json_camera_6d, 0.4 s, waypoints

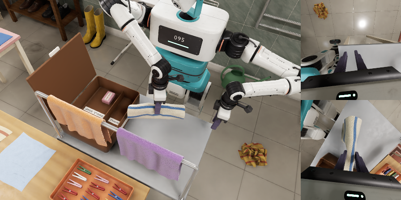R 31 38 1080, -4 61 79, 3 79 -61, 33. L 312 115 1120, -9 59 80, -35 74 -58, 30. Base. Camera 1066, 4 -61 -79
{"right": {"position": [0.031, 0.038, 1.080], "rotation": [0.999, 0.001, 0.048, 0.028, 0.794, -0.607], "gripper": 0.033}, "left": {"position": [0.312, 0.115, 1.120], "rotation": [0.934, 0.329, -0.140, -0.347, 0.739, -0.577], "gripper": 0.030}, "base": [0.000, 0.000, 0.000]}

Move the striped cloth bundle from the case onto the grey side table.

{"right": {"position": [0.060, 0.038, 1.093], "rotation": [0.927, 0.317, -0.200, -0.373, 0.727, -0.577], "gripper": 0.029}, "left": {"position": [0.311, 0.117, 1.114], "rotation": [0.893, 0.421, -0.157, -0.432, 0.706, -0.562], "gripper": 0.030}, "base": [0.000, 0.000, 0.000]}
